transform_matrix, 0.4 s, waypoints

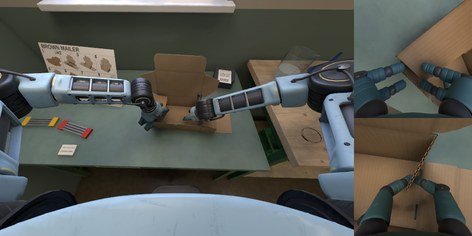R 499 -105 22, 48 1 -88, 4 -100 2, 0, tips 21 -5 130, 19 8 130, -19 65 130, -19 -65 125. L 436 95 73, 15 -6 -99, 71 -68 15, 26, tips 19 21 110, 19 -21 109, -19 -20 109, -19 21 109. Base. Head 0 57. Camera 121 -2 582, 54 0 -84, 0 -100 0
right matrix: 0.874 0.040 0.484 0.499 0.042 -0.999 0.006 -0.105 0.484 0.015 -0.875 0.022; gripper: 0.000; thumb: 0.021 -0.005 0.130; index: 0.019 0.008 0.130; middle: -0.019 0.065 0.130; ring: -0.019 -0.065 0.125
left matrix: 0.683 0.714 0.153 0.436 0.728 -0.684 -0.058 0.095 0.063 0.151 -0.987 0.073; gripper: 0.026; thumb: 0.019 0.021 0.110; index: 0.019 -0.021 0.109; middle: -0.019 -0.020 0.109; ring: -0.019 0.021 0.109
base: 0.000 0.000 0.000
head: -0.001 0.998

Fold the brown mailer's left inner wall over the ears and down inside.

right matrix: 0.878 0.048 0.477 0.498 0.041 -0.999 0.026 -0.103 0.478 -0.004 -0.879 0.012; thumb: 0.019 0.020 0.114; index: 0.019 -0.030 0.100; middle: -0.019 0.064 0.130; ring: -0.019 -0.066 0.125
left matrix: 0.684 0.715 0.145 0.436 0.727 -0.683 -0.068 0.098 0.051 0.152 -0.987 0.067; gripper: 0.037; thumb: 0.019 0.022 0.111; index: 0.019 -0.031 0.116; ring: -0.019 0.020 0.109
head: 0.000 0.998
